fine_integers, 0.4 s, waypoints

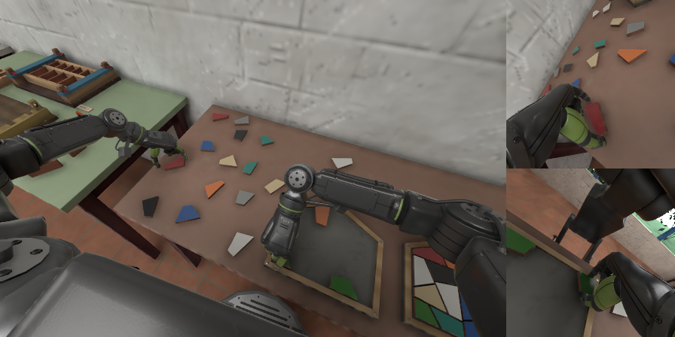R 267 3 32, -11 -1 -99, -99 13 11, 21, tips 15 21 124, 15 70 125, 7 45 63, -10 42 56, -22 41 51. L 461 451 34, 0 0 -100, -67 75 0, 56, tips 15 2 125, 15 -95 126, 6 -43 74, -10 -40 66, -21 -39 60. Base. Camera 95 26 605, 59 19 -79, 31 -95 0
26683,265,3186,20163,-22887,-956,2061,1486,2150,12431,1473,6958,12536,659,4464,6331,-1039,4204,5608,-2176,4140,5132,46114,45133,3354,-11176,29352,36,5560,1477,153,12460,1522,-9492,12564,637,-4322,7449,-961,-3995,6587,-2106,-3877,5972,0,0,0

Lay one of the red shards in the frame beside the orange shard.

26747,285,3130,20158,-22900,-962,571,1597,3676,12124,1662,5565,12214,661,4472,6332,-1061,4228,5571,-2133,4138,5132,46135,45085,1645,-11170,29347,32,5523,1483,153,12461,1527,-9514,12561,638,-4323,7460,-967,-3995,6546,-2083,-3874,5970,14,-5,-2
